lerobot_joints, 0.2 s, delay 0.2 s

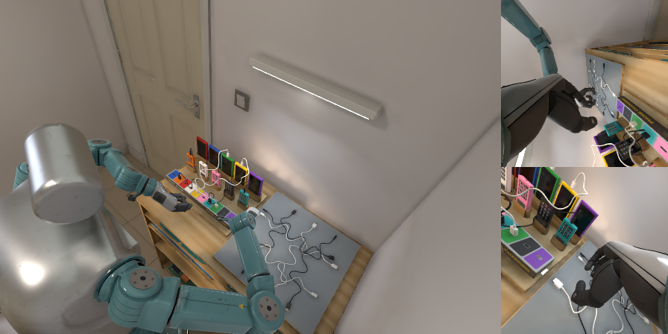R joints 65 54 -74 112 39 -60 59, 526 -206 913, 5 9 -99, 99 12 6, 15, tips 17 26 106, 17 68 108, 6 43 74. L joints 65 35 -76 142 24 -65 -14, 387 -7 1024, 78 -14 -61, 17 98 0, 16, tips 15 -25 124, 15 -69 125, 6 -44 74. Torso joints 319. Base. Camera 30 -517 1843, 58 39 -71, 63 -77 9
{"right_j1.pos": 65.0, "right_j2.pos": 53.7, "right_j3.pos": -73.5, "right_j4.pos": 112.0, "right_j5.pos": 38.6, "right_j6.pos": -59.6, "right_j7.pos": 59.5, "right_grip.pos": 16, "right_thumb_x.pos": 16.9, "right_thumb_y.pos": 25.7, "right_thumb_z.pos": 106.2, "right_index_x.pos": 17.1, "right_index_y.pos": 68.3, "right_index_z.pos": 107.8, "right_middle_x.pos": 6.4, "right_middle_y.pos": 43.1, "right_middle_z.pos": 73.7, "left_j1.pos": 64.7, "left_j2.pos": 35.0, "left_j3.pos": -76.0, "left_j4.pos": 142.4, "left_j5.pos": 24.4, "left_j6.pos": -65.1, "left_j7.pos": -13.9, "left_grip.pos": 17, "left_thumb_x.pos": 15.2, "left_thumb_y.pos": -25.2, "left_thumb_z.pos": 124.2, "left_index_x.pos": 15.2, "left_index_y.pos": -69.0, "left_index_z.pos": 125.2, "left_middle_x.pos": 6.4, "left_middle_y.pos": -43.6, "left_middle_z.pos": 74.4, "t1.pos": 319.3, "forward.pos": 0.0, "left.pos": 0.0, "turn_left.pos": 0.0}

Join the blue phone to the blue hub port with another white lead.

{"right_j1.pos": 60.4, "right_j2.pos": 51.1, "right_j3.pos": -72.9, "right_j4.pos": 106.1, "right_j5.pos": 36.1, "right_j6.pos": -58.1, "right_j7.pos": 67.7, "right_grip.pos": 15, "right_thumb_x.pos": 16.6, "right_thumb_y.pos": 25.6, "right_thumb_z.pos": 106.3, "right_index_x.pos": 16.7, "right_index_y.pos": 67.9, "right_index_z.pos": 107.7, "right_middle_x.pos": 6.4, "right_middle_y.pos": 43.3, "right_middle_z.pos": 73.5, "left_j1.pos": 64.7, "left_j2.pos": 35.0, "left_j3.pos": -76.0, "left_j4.pos": 142.5, "left_j5.pos": 24.4, "left_j6.pos": -65.1, "left_j7.pos": -13.9, "left_grip.pos": 17, "left_thumb_x.pos": 15.4, "left_thumb_y.pos": -25.5, "left_thumb_z.pos": 123.9, "left_index_x.pos": 15.1, "left_index_y.pos": -68.9, "left_index_z.pos": 125.1, "left_middle_x.pos": 6.4, "left_middle_y.pos": -43.7, "left_middle_z.pos": 74.2, "t1.pos": 319.0, "forward.pos": 0.0, "left.pos": 0.2, "turn_left.pos": 0.0}
